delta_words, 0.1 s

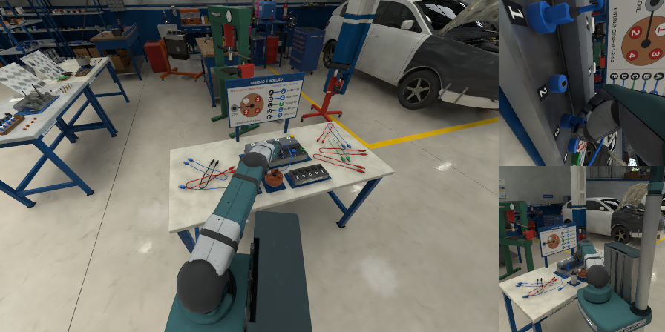R 207 733 876, 62 73 29, -33 -9 94, 3, tips 14 35 124, 15 61 125, 6 45 63. Base. Head -85 45. Camera 1628, 0 70 71, 100 0 0

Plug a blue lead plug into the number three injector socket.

R down 14 near 1 tipnear 1 close 3t505529486i506470485m500500500 B500500500 E499500
